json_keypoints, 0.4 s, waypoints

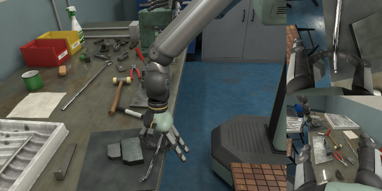R 542 16 300, 40 88 -26, 90 -32 30, 126, tips 0 -75 145, 23 74 147, 0 74 147, -23 74 147. L 470 633 6, 2 16 -99, 99 -12 0, 7, tips 0 15 129, 23 -88 141, 0 -10 130, -23 -87 141. Camera 341 1157 559, 25 -81 -53, -97 -23 -10
{"right": {"points": [494.0, -89.4, 331.8, 476.6, 39.4, 278.4, 607.9, -7.8, 321.8], "thumb": [0.0, -75.3, 145.1], "index": [23.0, 73.6, 146.7], "middle": [0.0, 73.6, 146.7], "ring": [-23.0, 73.6, 146.7]}, "left": {"points": [467.9, 612.8, 124.6, 483.3, 630.9, 6.2, 456.1, 634.2, 6.3], "thumb": [0.0, 15.4, 129.2], "index": [23.0, -87.6, 141.0], "middle": [0.0, -9.8, 130.4], "ring": [-23.0, -87.0, 141.3]}}

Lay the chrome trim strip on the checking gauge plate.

{"right": {"points": [494.0, -89.7, 331.5, 476.7, 39.1, 278.3, 607.9, -8.2, 321.7]}, "left": {"points": [464.4, 592.0, 123.6, 476.1, 610.6, 5.3, 456.2, 613.0, 5.3], "thumb": [0.0, 12.8, 128.0], "index": [23.0, -94.3, 135.8], "middle": [0.0, -6.9, 129.5], "ring": [-23.0, -95.2, 134.9]}}
